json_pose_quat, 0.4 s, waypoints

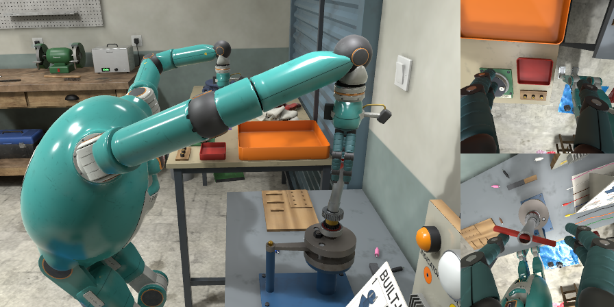R 626 -341 361, 0 1 -100, -30 -95 -1, 91, tips 0 -55 145, 12 52 147, -12 53 147. L 362 499 253, 1 0 -100, 0 -100 0, 126, tips 0 75 145, 12 -74 147, -12 -74 147. Base. Camera 390 -1140 726, -1 92 -38, 100 0 -2
{"right": {"position": [0.626, -0.341, 0.361], "rotation": [0.005, -0.988, 0.154, -0.001], "gripper": 0.091, "thumb": [0.000, -0.055, 0.145], "index": [0.012, 0.052, 0.147], "middle": [-0.012, 0.053, 0.147]}, "left": {"position": [0.362, 0.499, 0.253], "rotation": [0.002, 1.000, 0.001, 0.005], "gripper": 0.126, "thumb": [0.000, 0.075, 0.145], "index": [0.012, -0.074, 0.147], "middle": [-0.012, -0.074, 0.147]}, "base": [0.000, 0.000, 0.000]}

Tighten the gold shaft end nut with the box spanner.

{"right": {"position": [0.628, -0.336, 0.361], "rotation": [0.002, -0.995, 0.099, -0.002], "thumb": [0.000, -0.055, 0.146], "index": [0.012, 0.053, 0.147]}, "left": {"position": [0.362, 0.499, 0.252], "rotation": [0.001, 1.000, 0.001, 0.000]}}
